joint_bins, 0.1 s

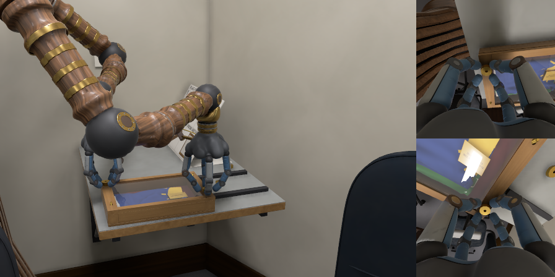R joints 54 38 -92 99 38 -96 59, 597 -172 71, 0 0 -100, 96 -27 0, 35, tips 0 -27 179, 27 0 178, 0 27 179, -27 1 179. L joints 28 56 -127 123 41 -84 -35, 307 -13 70, 0 0 -100, 81 59 1, 33, tips 0 26 178, 26 -2 179, -1 -26 178, -25 0 178. Torso joints 504. Base. Camera 154 -1293 587, 35 89 -29, 93 -37 1

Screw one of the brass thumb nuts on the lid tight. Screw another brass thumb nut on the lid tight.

128 128 128 128 128 128 128 45 128 128 128 128 128 128 128 128 128 128 127 128 128 128 128 128 128 128 128 45 128 128 128 128 129 128 128 128 128 127 128 129 128 128 128 128
